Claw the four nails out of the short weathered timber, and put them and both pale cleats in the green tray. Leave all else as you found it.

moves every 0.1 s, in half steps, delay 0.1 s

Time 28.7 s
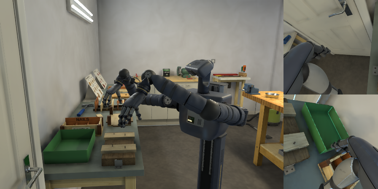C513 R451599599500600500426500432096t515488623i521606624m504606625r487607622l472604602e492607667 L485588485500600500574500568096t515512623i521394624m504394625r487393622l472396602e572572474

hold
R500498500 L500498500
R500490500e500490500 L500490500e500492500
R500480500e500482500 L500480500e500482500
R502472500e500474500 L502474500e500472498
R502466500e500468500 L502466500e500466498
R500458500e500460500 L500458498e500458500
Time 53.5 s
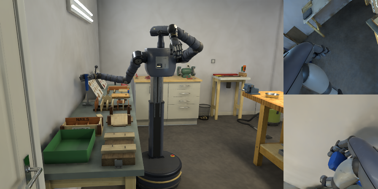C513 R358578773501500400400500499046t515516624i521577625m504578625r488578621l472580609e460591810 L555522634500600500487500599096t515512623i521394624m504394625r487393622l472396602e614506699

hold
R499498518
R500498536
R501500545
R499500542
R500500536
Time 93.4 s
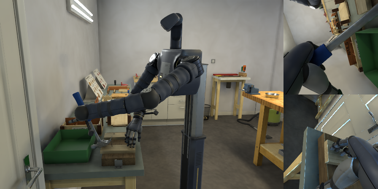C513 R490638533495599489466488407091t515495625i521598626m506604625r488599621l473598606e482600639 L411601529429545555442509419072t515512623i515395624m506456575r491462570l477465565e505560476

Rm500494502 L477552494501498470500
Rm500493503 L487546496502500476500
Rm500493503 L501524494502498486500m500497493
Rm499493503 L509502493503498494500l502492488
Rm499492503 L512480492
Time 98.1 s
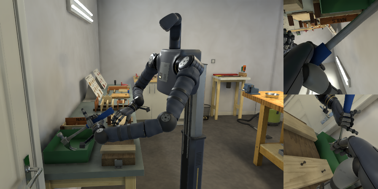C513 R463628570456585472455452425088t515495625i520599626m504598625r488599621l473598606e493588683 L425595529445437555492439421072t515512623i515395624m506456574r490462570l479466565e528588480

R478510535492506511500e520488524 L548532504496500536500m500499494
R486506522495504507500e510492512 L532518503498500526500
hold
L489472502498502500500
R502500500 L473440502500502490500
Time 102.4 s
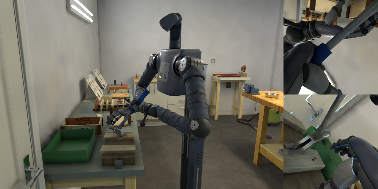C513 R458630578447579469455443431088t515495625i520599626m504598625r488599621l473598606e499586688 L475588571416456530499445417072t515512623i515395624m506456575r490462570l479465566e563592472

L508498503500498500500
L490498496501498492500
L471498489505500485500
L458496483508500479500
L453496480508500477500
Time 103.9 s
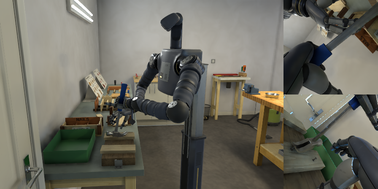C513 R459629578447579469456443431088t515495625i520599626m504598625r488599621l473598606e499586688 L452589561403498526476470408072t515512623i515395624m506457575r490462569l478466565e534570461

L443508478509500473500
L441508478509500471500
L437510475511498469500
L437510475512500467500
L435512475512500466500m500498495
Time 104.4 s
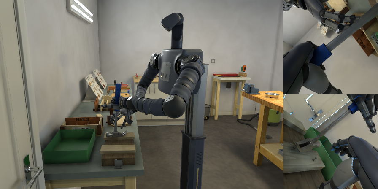C513 R459629578447579469456443431088t515495625i520599626m504598625r488599621l473598606e499586688 L446591559404508525473478406072t515512623i515395624m506457575r491462570l478466565e529565460

L437512477512500466500
L441514480512502467500
L435516475512500466500
L429520476513500460500
L423526475514500456500r499495491
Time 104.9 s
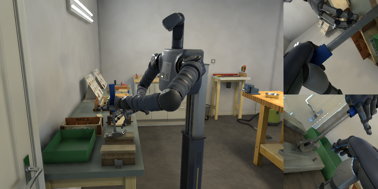C513 R460628578447579469456443431088t515495625i520599626m504598625r488599621l473598606e499586688 L441592556405519526471486405072t515512623i515395624m506456575r491462570l478466565e524558460

L425530473516500454500m500498494
L435536475516502454500
L446538481513502460500
L458536485512500466500
L469532491511502471500r499494492l501493491
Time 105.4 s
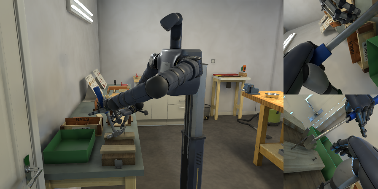C513 R458629578447579469456443431088t515495625i520599626m504598625r488599621l473598606e499586688 L429598552414542529470503405072t515512623i515395624m506457574r490463569l478466565e512544463

L477524494510502479500m501497495
L490506500506502489500
L502484502
L505462505
L506452503
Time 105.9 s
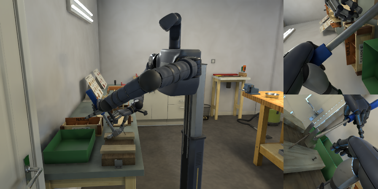C513 R457630577447579469455444431088t515495625i520599626m504598625r488599621l473598606e499586688 L425599551419550531470510405072t515512623i515395624m507456575r490462570l478465565e507538467

L504468501m500498494
hold
L500498500501500494500
Lm500498494
hold
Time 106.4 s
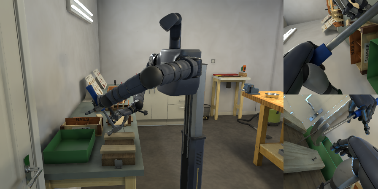C513 R458630578447579469455443431088t515495625i520599626m504598625r488599621l473598606e499586688 L425594551419549531470511405072t515512623i515395624m506456575r490462570l478465566e508534466

hold
Lr500494492
hold
Lm500498493
Ll501494490
Lr499495491
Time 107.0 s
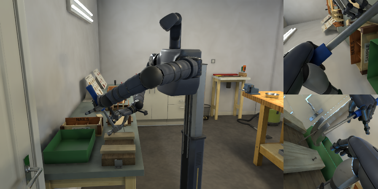C513 R458630578447579469455443431088t515495625i520599626m504598625r488599621l473598606e499586688 L425594551419549531470511405072t515512623i515395624m506456575r491462570l478465566e508534466

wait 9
Lm500497493
hold
hold
hold
hold
L503482496498506510500
L502468490494512523500
L503464484493514527500
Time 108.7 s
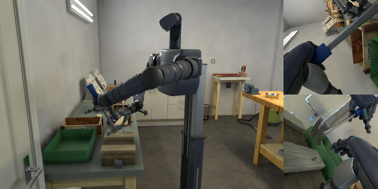C513 R458630578447579469455443431088t515495625i520599626m504598625r488599621l473598606e499586688 L425592550416544533466507406072t515512623i515395624m506456575r490462570l478465565e509535465

L503464484493514527500
L502464486493512527500
R500498502 L502464488493512527500
R493500507500506500500 L502464488493514527500e510488491
R486500510500510500500 L500464488493514527500
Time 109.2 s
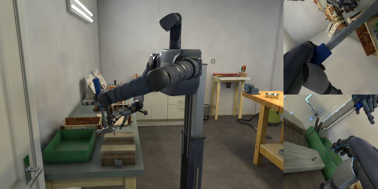C513 R457629578447579469455443431088t515495625i520599626m504598625r488599621l473598606e499586688 L425582547411520542456489411072t515512623i515395624m506456575r491462570l478465566e514536461

R484500511500512500500 L496466485493512529500
R482500511500514500500 L493466483493512529500
R482500511500514500500 L486470475493510531500
R482500511500512500500 L475474469493508531500
R482502511500512500500 L460482461495504532500l499492488
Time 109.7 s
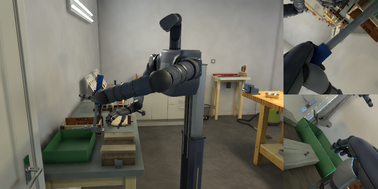C513 R452630581444579476447443437088t515495625i520599626m504598625r488599621l473598606e499588687 L423572542414496551452469418072t515512623i515395624m506456574r491462570l479465566e516537459

R482502511500514500500 L448486457496502534500m500498493
R482500511500514500500 L441492452496502534500
R482500511500514502500 L440496449496500536500
R484500511500512502500 L451508455496498536500e473536530
R486500510500512500500 L468522464496498536500e479538529
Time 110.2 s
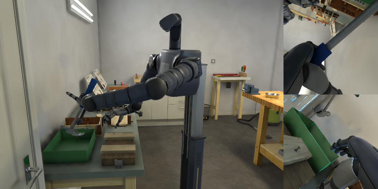C513 R447630584441579483439443444088t515495625i520599626m504598625r488599621l473598606e500590686 L408570529421471553464453420072t515512623i515395624m506456574r491462569l478465565e512545464

R491500507 L494546477496498536500r498495491
L516568487496500536500
L535576496498500536500
L546574504498498536500
L554566507496498536500m500499494
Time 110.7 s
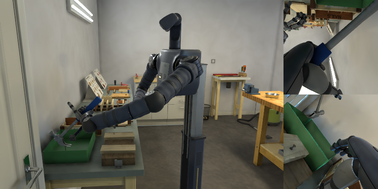C513 R445630585441579486437443447088t515495625i520599626m504598625r488599621l473598606e501591685 L411586524434448554481442421072t515512623i515395624m506456574r490462569l478465565e511561471

L556552505496500538500
R502498502 L554542505495500540500r499494491
L552536507496500538500i500499500
L548530506496500536500r500494491
L542526505497500532500e510522512
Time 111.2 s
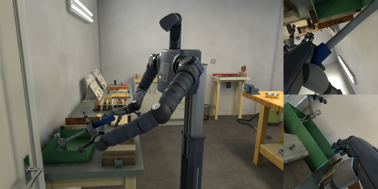C513 R445630586441579486437443447088t515495625i520599626m504598625r488599621l473598606e501590685 L426599525453431555501437422072t515512623i515394624m506456574r490462569l478465565e519575474

L526514502498500522500
L506496501498500510500m501499494
L486462502499500496500
L471432503498500486500
L468410511500500478500
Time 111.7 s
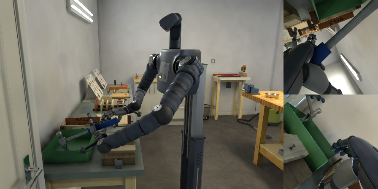C513 R445630586441579486437443447088t515495625i520599626m504598625r488599621l473598606e501590685 L428598525456429555504437422072t515512623i515395624m507456574r491462570l479465566e521577473

L478404525500500474500m500499495r498495491
L503416551500500476500
L530436576500500478500e516458466
L550460588501502482500i501498499m499499495
L560474589500502486500
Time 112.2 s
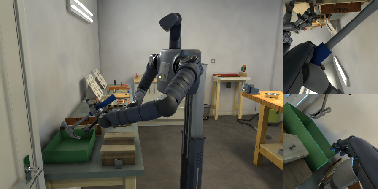C513 R445630586441579486437443447088t515495625i520599626m504598625r488599621l473598606e501590685 L427578538438443554487440421072t515512623i515395624m507456574r490462569l478465565e523563463

L562482592500500488500
L562482592500500490500
L562488590500502488500i500495498m500500495
L560494587500502488500i499495498
L552514574499502492500i499495498r500495491
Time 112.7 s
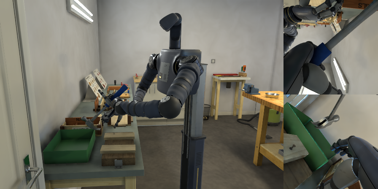C513 R445630586441579486437443447088t515495625i520599626m504598625r488599621l473598606e501590685 L443575562430452553478444420071t515512623i516396624m506456574r490462569l478465565e527565462

L539532555499502494500i499495498
L523542532
L510540514
L503526505i500499500
Lm501499495
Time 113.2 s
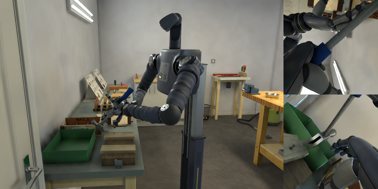C513 R445630586441579486437443447088t515495625i520599626m504598625r488599621l473598606e501590685 L450585573428456553475445420074t515512623i515391623m506456574r491462569l478465565e528574467

Li500501500r499495491
L500496500498500502500i500502501
hold
Li500502501
Lr498495491
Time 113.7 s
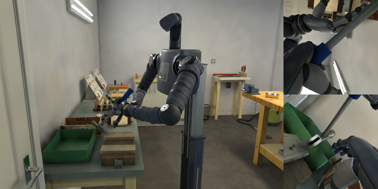C513 R445630586441579486437443447088t515495625i520599626m504598625r488599621l473598606e501590685 L450585573428456554474445421073t515512623i515393623m507456574r491462569l478465565e528575467

Li501502501m500500495
L504496501
L512496502495500503500m499500495
L518500503495500505500
L516506503
L516510503497500504500r499494491
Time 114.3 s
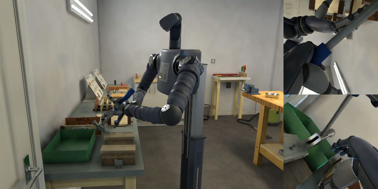C513 R445630586441579486437443447088t515495625i520599626m504598625r488599621l473598606e501590685 L453585573428456554475443422072t515512623i516395624m506456574r490462569l478465565e529575466

L518508503i499500500
L518504501i499499500r500494491
L520500501
L518498501m501499496
L518496503
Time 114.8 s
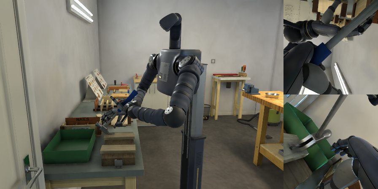C513 R445630586441579486437443447088t515495625i520599626m504598625r488599621l473598606e501590685 L458588574428457555475443422071t515512623i515396624m506456574r491462569l478465565e533577466

R508498501502498498500 L516496503i500498499
R529494509508488489500 L516496503r499495491
R548490518511478482500e479452539 L514498502i500497499
R555490522512476478500e477442543 L512498502
R556492520512476476500e480446537 L504498501498500500500i500496499
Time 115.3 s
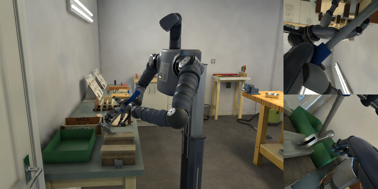C513 R452629588450585485439453437088t515495625i520599626m504598625r488599621l473598606e499585689 L462588574428456555475443422072t515512623i515395624m507456575r491462570l478465565e536578465

R555492513512474478500e479450531 L486496500499500492500i500498499m500500495
R553494509512476478500 L466494496501500484500
R555498501512476476500 L454492496502500478500r498495491
R556502491512474478500 L448492495500500474500m499500496
R555504485512476478500 L446492497501500472500i501497499
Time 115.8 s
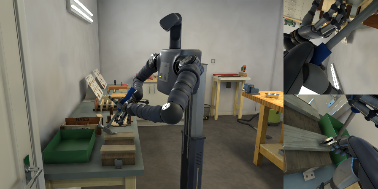C513 R468628590474595486448474419088t515495625i520599626m504598625r488599621l473598606e493573696 L454587574422467554467449421071t515512623i515396624m506456575r490462569l478465565e529573465

R556508479512476478500 L446494497501500472500i501496499
R557510473512476478500 L450494498500502474500m500499495l500492488e440432508
R552512466512478480500 L452496496500500474500e443432511
R538518454509484485500 L456498497500500476500i499500500r500495491
R525528447506490491500 L460500497500500478500i499502501m501499495
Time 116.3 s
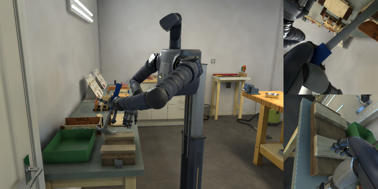C513 R484632583495600494463493407088t515495625i520599626m504598625r488599621l473598606e486575690 L439588573417488554454461420073t515512623i516392623m506456575r490462569l478466565e514556466

R513536462 L462500496502500478500l499492488
R505538481 L466498498501500480500i500502501
R503530494 L458500497499498480500
R498528502 L448502497500498474500r499494492
R493532503m502502501 L440504496499498469500
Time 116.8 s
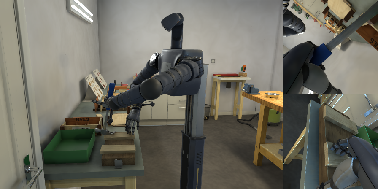C513 R487638576496600494466493406088t515495625i520599626m502598624r488599621l473598606e485584681 L434589572416499554449469420072t515512623i515395624m506456575r490462569l478466565e506548470

R493534503i501500500m503502502 L438506496499500467500
L434508495500498465500
R493532505m504503503 L430510496500498464500
L430512496500500464500
Ri501499500m505503504 L434514497500500464500m500498495
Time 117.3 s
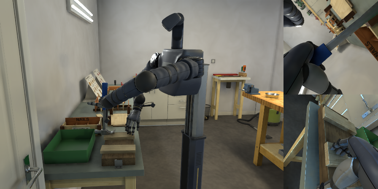C513 R487639575494599491466489407088t515495625i521599625m502597623r488599621l473598606e486584682 L427591572417511554445478420072t515512623i515395624m506457575r490462569l477466565e500541476

L436516495500498464500
Rm504503504 L436518493500498464500
L434522495500498462500l501492489
Rm505503504 L432526495501498460500
L434532493501500458500e463488565
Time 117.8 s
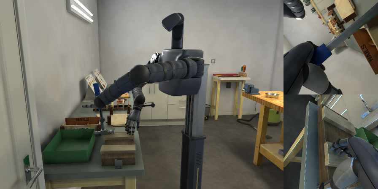C513 R487638575494599490466489407089t515495625i522599625m504599625r488599621l473598606e486584682 L419594571420525555442489420072t515512623i515395624m506456575r490462569l477466565e493535483

Ri499500500e486500487 L440536494501500458500e470504560
L446540493501498460500e474518556
L454542494500500462500e478530555
Rm502495503 L463544492500498464500r500495491e483538550
Rm501494503 L469548493502498466500e487548553
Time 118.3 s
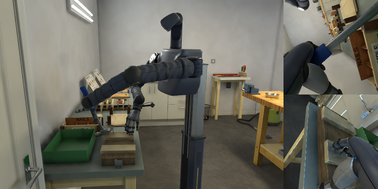C513 R487639575494599489466488407091t515495625i521599625m506605625r488599621l473598606e486584682 L409600571430545556440505420072t515512623i515395624m506456575r490462570l477465565e487537496

Rm501493502 L475550494503498470500m500498494e489554553
Rm500492502 L487544496502500476500e495548544
Rm500491502 L501524496502500486500e502526514
Rm499491503 L511500498
Rm499490503 L511478496l502492489
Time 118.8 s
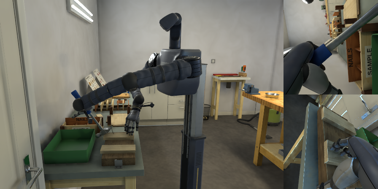C513 R486639575495599489467488407090t515495625i521599625m506603624r488599621l473598606e486584682 L403606571439557556442516420072t515512623i515395624m506456575r490462569l477466565e484546507

R501520506m499489503 L502458490502498500500
R499492508m499489504 L490438474501498508500l500493489
R499470508i501500500m499488503 L485432459499498518500m500498494
R499474504m499490501 L485430445498498526500
Rm499502498 L491440446498500526500
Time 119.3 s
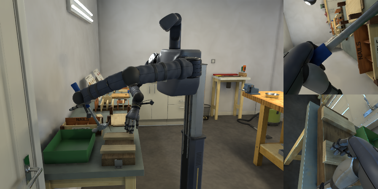C513 R486635576497600494466493406085t515495625i521599625m505592628r488599621l473598606e484583682 L401592564431548555442509419072t515512623i515395624m506456575r491462569l478466565e486538497

Rm500506498 L497464469
Rm500507498 L503488492
R500500502 L501500504499500496500
hold
hold
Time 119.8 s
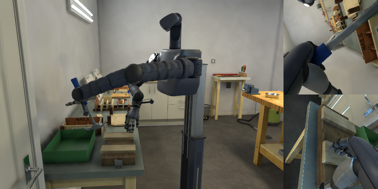C513 R486634576498600495466495406088t515495625i521599625m504598625r488599621l473598606e483582681 L400585558427541555441502419072t515512623i515395624m506456575r491462569l478466565e489534491

hold
Lm501498493
Lr499494492
hold
L502498500
